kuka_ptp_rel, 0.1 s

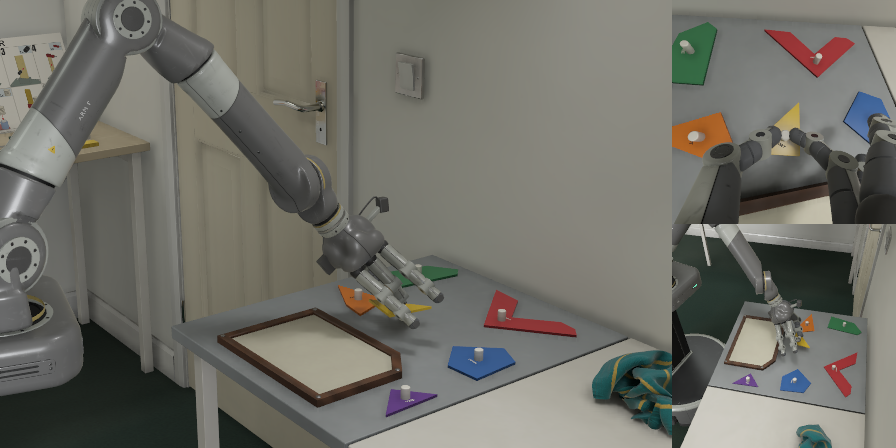R joints -25 33 -20 111 59 3 35, 727 59 62, 61 -4 -80, 8 -99 11, 9, tips 0 -15 175, 30 112 167, 0 17 178, -30 112 167. Torso joints 651. Camera -61 -1603 812, 36 88 -32, 93 -38 0

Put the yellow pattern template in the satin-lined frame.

PTP_REL {A1 -5.31, A2 0.53, A3 -5.72, A4 0.36, A5 -2.75, A6 1.47, A7 5.33}
GRIP(0.0)
SET_thumb({thumb_x 0.0, thumb_y 1.8, thumb_z -0.9})
SET_index({index_x 0.0, index_y -2.4, index_z 1.9})
SET_middle({middle_x 0.0, middle_y -3.6, middle_z -1.7})
SET_ring({ring_x 0.0, ring_y -2.5, ring_z 1.9})
